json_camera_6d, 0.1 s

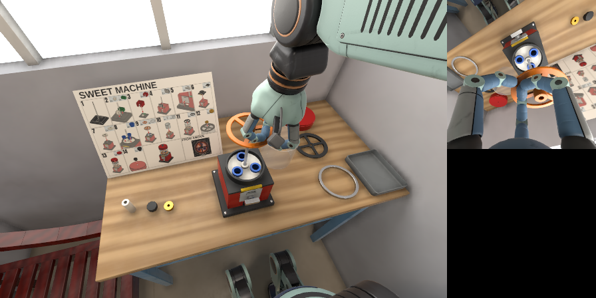R 89 -22 432, -5 54 84, -74 -59 33, 4, tips 0 -17 133, 5 4 133, -6 4 132. Base. Camera 619, 0 -62 -79
{"arm": {"position": [0.089, -0.022, 0.432], "rotation": [-0.674, 0.600, -0.430, -0.737, -0.587, 0.335], "gripper": 0.004, "thumb": [0.000, -0.017, 0.133], "index": [0.005, 0.004, 0.133], "middle": [-0.006, 0.004, 0.132]}, "base": [0.000, 0.000, 0.000]}

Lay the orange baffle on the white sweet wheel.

{"arm": {"position": [0.089, -0.019, 0.436], "rotation": [-0.668, 0.609, -0.429, -0.743, -0.578, 0.336], "gripper": 0.000, "thumb": [0.000, -0.006, 0.126], "index": [-0.007, -0.004, 0.121], "middle": [0.007, -0.004, 0.121]}, "base": [0.000, 0.000, 0.000]}
